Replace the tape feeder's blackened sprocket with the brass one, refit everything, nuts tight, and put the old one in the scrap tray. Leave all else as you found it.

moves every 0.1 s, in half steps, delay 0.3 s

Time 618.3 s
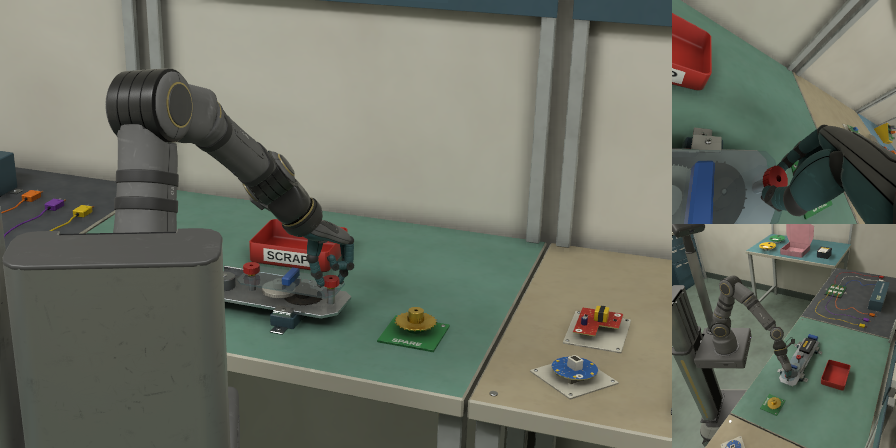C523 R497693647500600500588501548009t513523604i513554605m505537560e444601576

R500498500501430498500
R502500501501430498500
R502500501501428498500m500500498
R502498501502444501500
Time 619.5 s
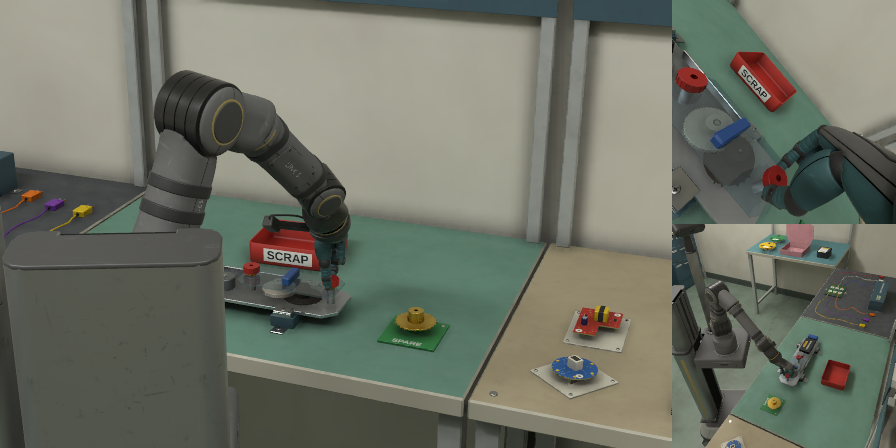C523 R497693647500600500528500596010t513524604i514554605m505538553e459601567

Rt500499500i499501500
R503498499500504500500t500499500i500501500
R504498497500508500500t500498500i500502500
R502498492500516500500t500496500i500504500m500500501
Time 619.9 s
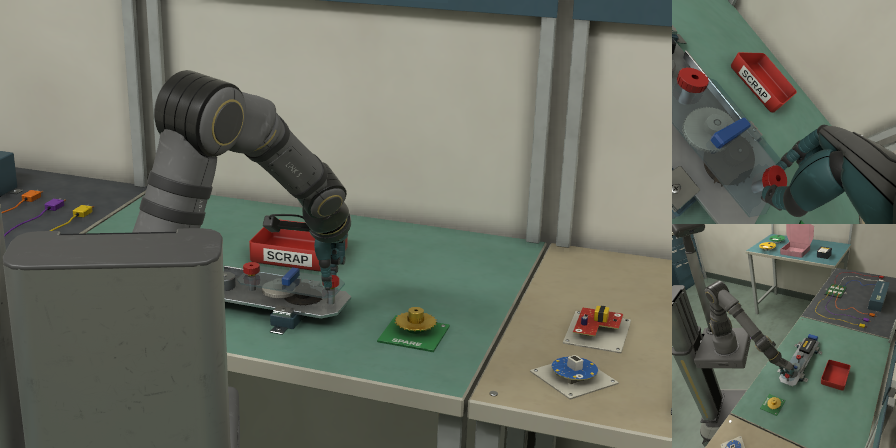C523 R497693647500600500527500596012t513522604i514556606m505538553e459601567

R498500487500520500500t500494500i500507499m500499504
R475500479500518500500t500496500i500505499m500498506
R453500472m500499506
R450500466i499500500m500500505
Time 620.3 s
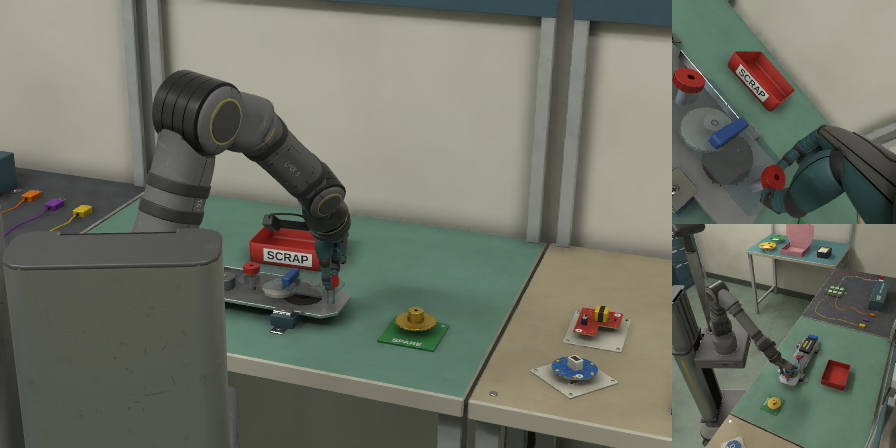C523 R497692647500600500532500595017t513519604i513559606m505538553e457601566

R462500461i500495500
R491500461i500490500m500500502
R522500469i500490500
R543500487i499493499m500500501
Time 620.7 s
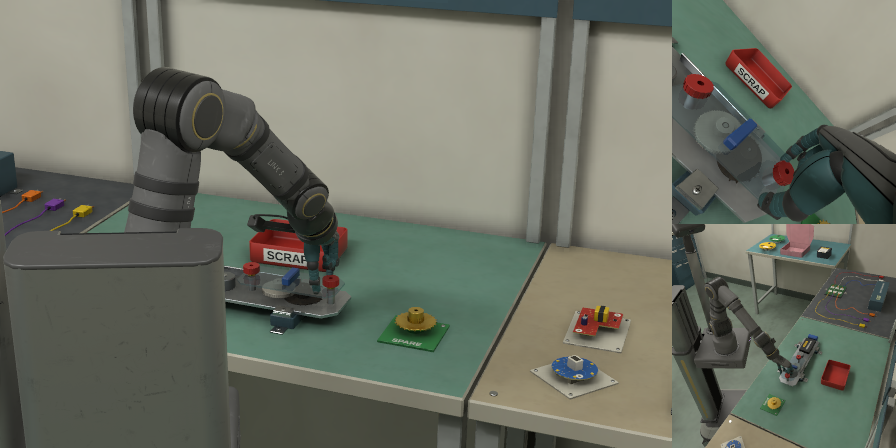C523 R491692643500600500538500593025t513516604i513571605m505536560e450599563

R556502505
R551502523
R538502534i498506501
R509502537i498510502
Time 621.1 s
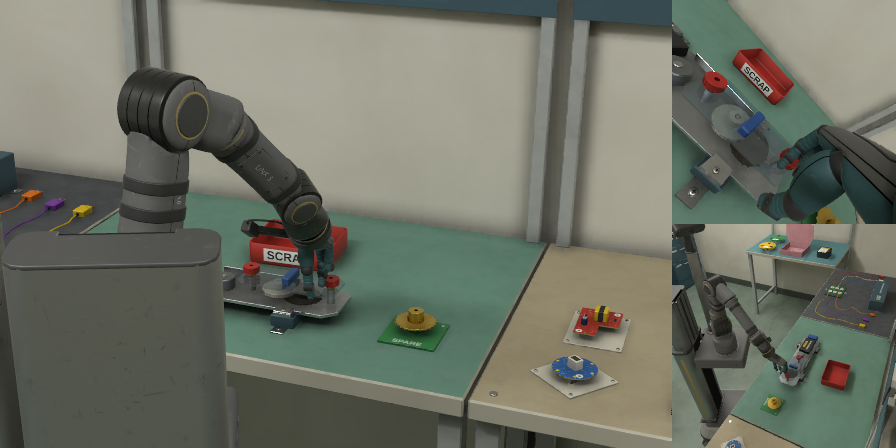C523 R493692639500600500538500593018t513516604i514556604m505536562e451599562

R480502532i499511502
R457502516i499510501
R444500499i500507501
R448500479i501501500
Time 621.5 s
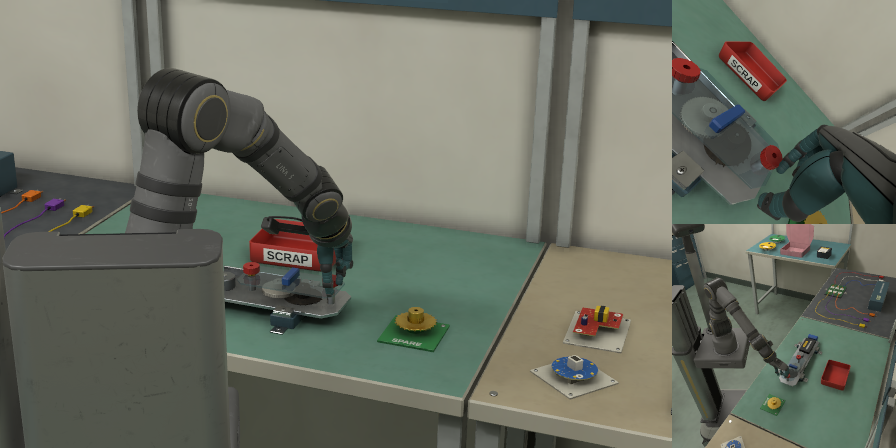C523 R499692643500600500538500592019t513516604i512558605m505536562e454600565

R464500467i502495500
R492502464499500502500i502489500
R519502469i501487500
R544500485i500488499
